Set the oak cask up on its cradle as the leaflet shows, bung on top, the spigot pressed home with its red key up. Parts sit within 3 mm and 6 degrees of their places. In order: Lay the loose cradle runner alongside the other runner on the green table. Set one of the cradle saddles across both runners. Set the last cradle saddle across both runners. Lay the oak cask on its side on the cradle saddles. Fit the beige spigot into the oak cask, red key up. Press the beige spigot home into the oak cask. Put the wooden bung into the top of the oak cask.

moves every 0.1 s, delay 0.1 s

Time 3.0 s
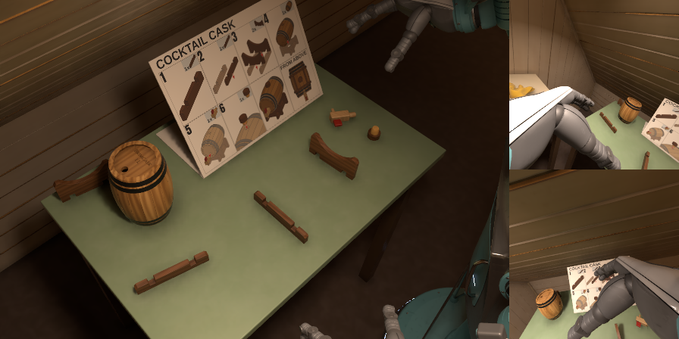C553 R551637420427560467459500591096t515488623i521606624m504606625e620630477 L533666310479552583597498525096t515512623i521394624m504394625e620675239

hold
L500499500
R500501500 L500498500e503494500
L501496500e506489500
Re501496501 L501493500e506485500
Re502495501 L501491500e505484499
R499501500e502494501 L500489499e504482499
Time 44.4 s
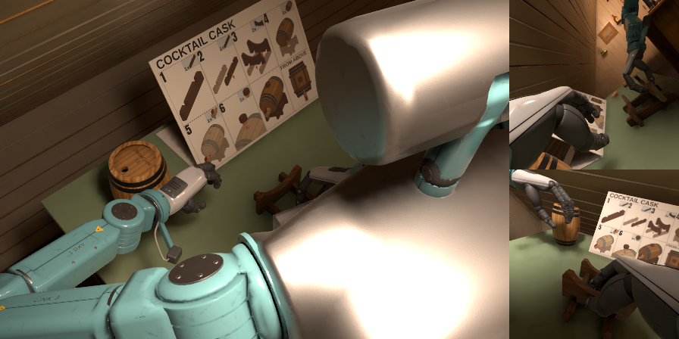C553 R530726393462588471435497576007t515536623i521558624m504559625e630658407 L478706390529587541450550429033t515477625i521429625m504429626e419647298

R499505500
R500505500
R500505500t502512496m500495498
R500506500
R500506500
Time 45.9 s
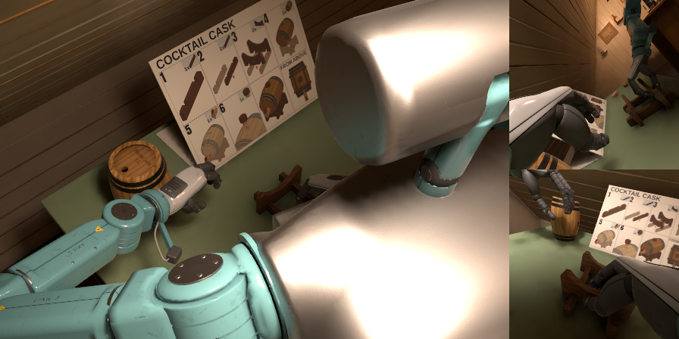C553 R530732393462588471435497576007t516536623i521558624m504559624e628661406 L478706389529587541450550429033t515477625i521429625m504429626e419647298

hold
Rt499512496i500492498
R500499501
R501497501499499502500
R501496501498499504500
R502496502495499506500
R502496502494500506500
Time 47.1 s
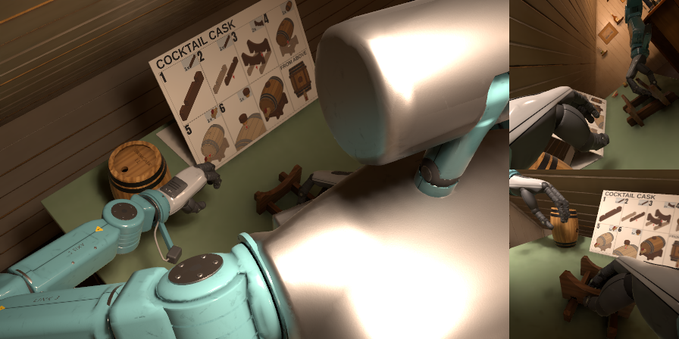C553 R530730394454582465435496576007t516536623i522558625m504559625e632660404 L478706389529587541450550429033t515477625i521429625m504429626e419647298

R500505500
R500505500
R500505500500499500500
R500506500
R501506500
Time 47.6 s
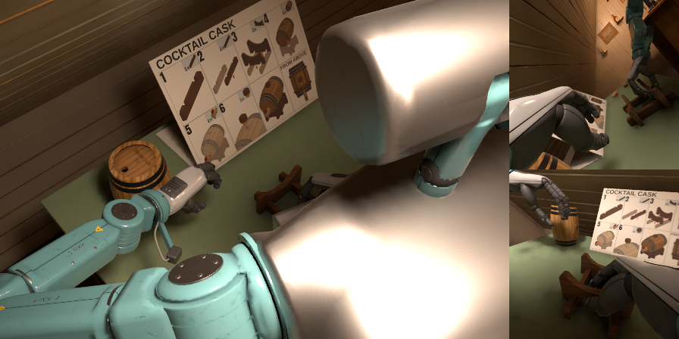C553 R530732394455582464434496575007t516536623i522558625m504558624e632662403 L478706389529587541450550429033t515477625i521429625m504429626e419647298

R501505500
R500503500
R499503500
hold
hold
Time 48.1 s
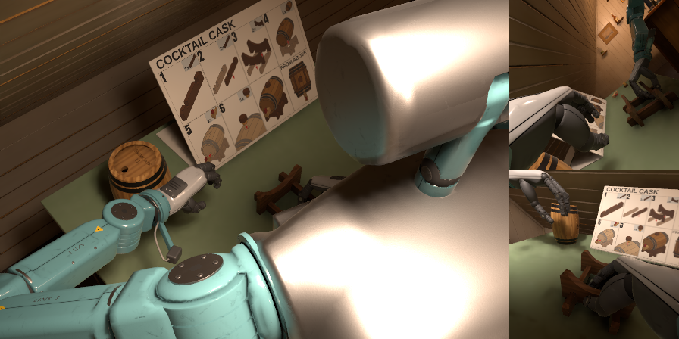C553 R530734394455582464434496575007t516536623i522558625m504559625e632663403 L478706389529587541450550429033t515477625i521429625m504429626e419647298

R500502500t499509497i499494497m501496498
R500503500t500503499i500498499m500499499
R500502500t500499500i500501500m500501500
R500500500t500499500i500501500m499502500
R502492502t500498500i500502500m500502500
R504483504500501500500t500500499i500501500m500501500
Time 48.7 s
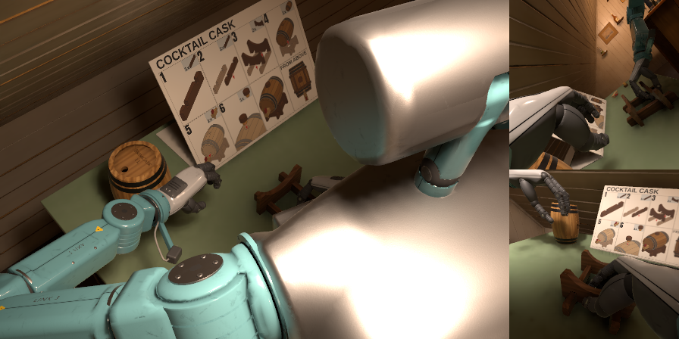C553 R530733394455582464434496575011t516534624i521559625m503560624e632662403 L478706390529587541450550429033t515477625i521429625m504429626e419647298

R504475510499503502500t500497500i500503500m500503500
R502472515498506505500t500491500i500510500m500509500e512487501
R497477519497511508500t500485501i500516500m500515501e510497495
R492485521497514510500t500481501i500519501m500518501
R490489522496515511500t499480501i500519501m500519501
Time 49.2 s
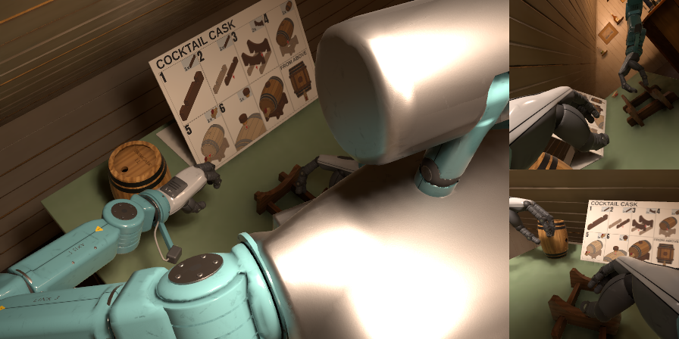C553 R529721402442575469446493584039t516520624i522574625m503574625e637659401 L478706389529587541450550429033t515477625i521429625m504429626e419647297

R489490522496515512500t499480500i500518500m501519500
R489490522497515512500t500480500i500518500m501518500
R489490522497515511500t500481499i500518499m500518500
R488489522496515511500t500486498i500514498m500515499
R489490522496515511500m500509499e491517489
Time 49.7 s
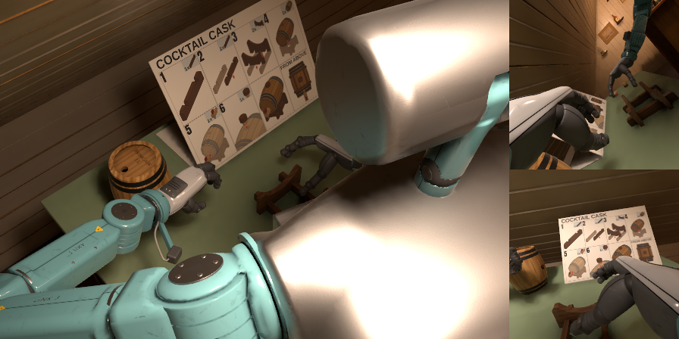C553 R523715415421559483473491596096t515491624i522604625m504602626e636669394 L478706389529587541450550429033t515477625i521429625m504429626e419647298

R489490521496515511500t500497499m500504500
R488489521497515511500
R488489521497515511500
R488490521496515511500
R489491519497514510500e481522482
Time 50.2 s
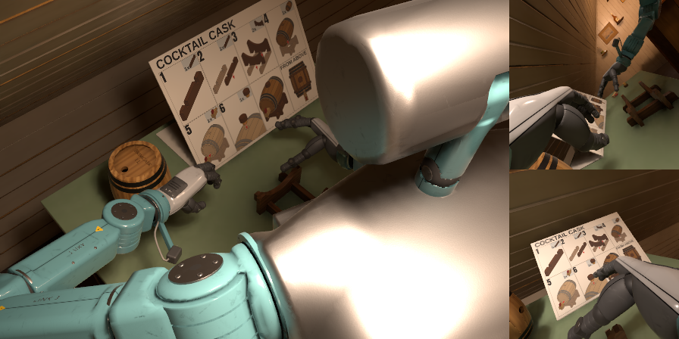C553 R516708427409541503501496600096t515488623i521601626m504607626e629679388 L478706389529587541450550429033t515477625i521429625m504429626e419647297

R490492516497512509500e480522479
R493494512498509507500e483518482
R495496508499506504500e488512488
R498499504499504502500
R499499502
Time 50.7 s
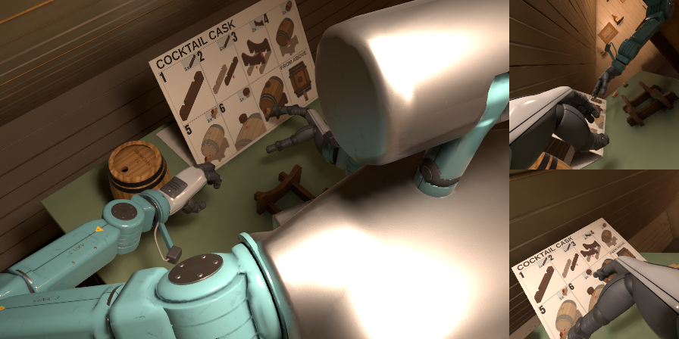C553 R512705434406531516517500599096t515488623i521601626m504606626e622687380 L478706389529587541450550429033t515477625i521429625m504429626e419647298

hold
hold
hold
B499500504
B498500517
B495499534
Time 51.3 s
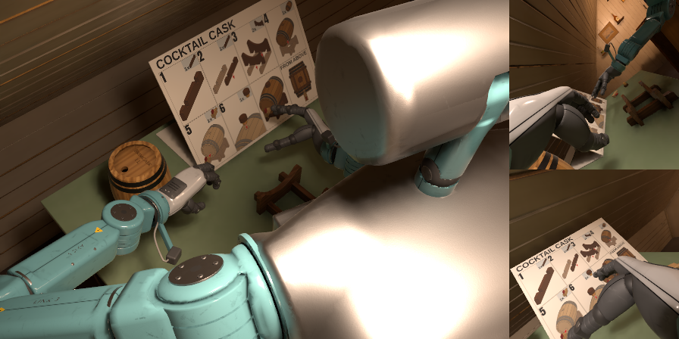C553 R510705433406531514515500599096t515488623i521601626m504606626e620687381 L477706388529587541452550428033t515477625i521429625m504429626e419647294

B493498549
B491498559
B491498563
B492498561
B493498554
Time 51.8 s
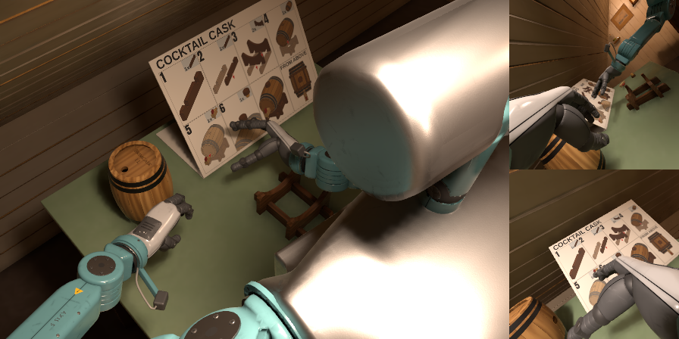C553 R487705417405531493493500600096t515488623i521601626m504606626e606687391 L464706366519587546468550419033t515477625i521429625m504429626e429647263

B494499541
B496500524
hold
hold
hold
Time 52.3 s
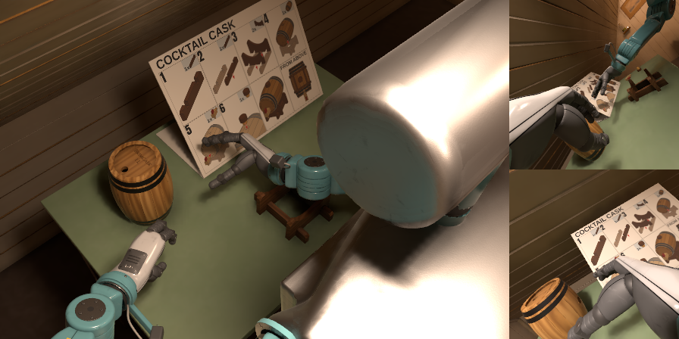C553 R479705410406531485485500599096t515488623i521601626m504606626e600687394 L461706357515587548475550417033t515477625i521429625m504429626e434647251

hold
hold
hold
hold
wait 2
R494503499
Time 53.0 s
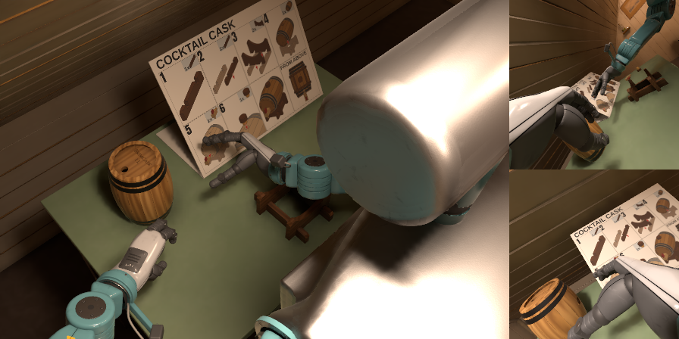C553 R479705410406531485485500599096t515488623i521601626m504606626e600687394 L461706357515587548475550417033t515477625i521429625m504429626e434647251

R487506498
R480508496
R476510495
R475511495
R476510495
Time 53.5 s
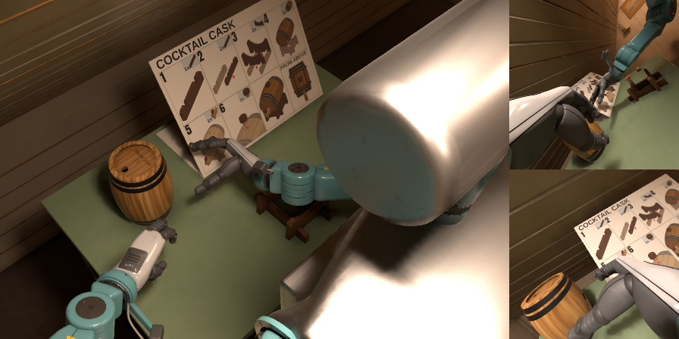C553 R469710408406531485485500599096t515488623i521601626m504606626e589690389 L461706357515587548475550417033t515477625i521429625m504429626e434647251

R481508496
R487506498e486504489
R493504499e493503492
R498502499e498501497
hold
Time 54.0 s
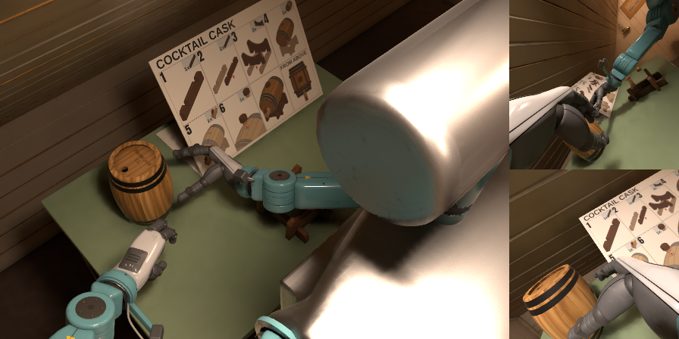C553 R463712407406531485485500599096t515488623i521601626m504606626e583692385 L461706357515587548475550417033t515477625i521429625m504429626e434647251

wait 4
Rt500497499i500508497m500501499
Rt500490496i500516493m500507496
Rt500482490i500523487m500516490
Rt499480486i500522486m500517488
Rt501485487i500517486m500517487
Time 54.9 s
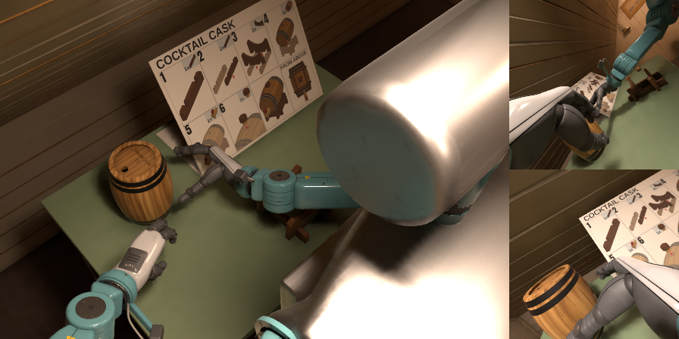C553 R463712407406531485485500599096t515475617i521616619m504616619e583691385 L461706357515587548475550417033t515477625i521429625m504429626e434647251

Rt500492492i500509490m500511491
Rt500497496
hold
R499500500t500499499
R493502499
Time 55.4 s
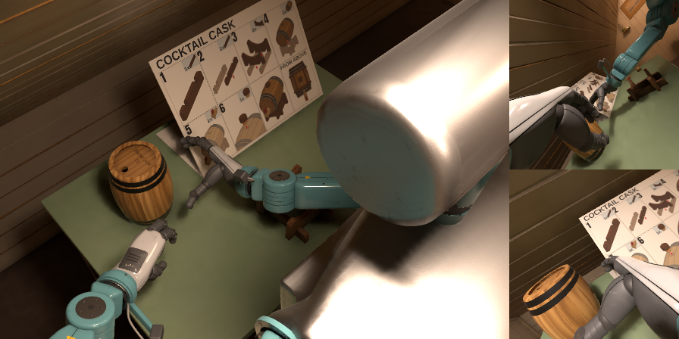C553 R463712407406531485485500599096t515464606i521630607m504630608e583691385 L461706357515587548475550417033t515477625i521429625m504429626e434647251

R486504499500499500500
R481506498
R479507497
R478507496
R479507496
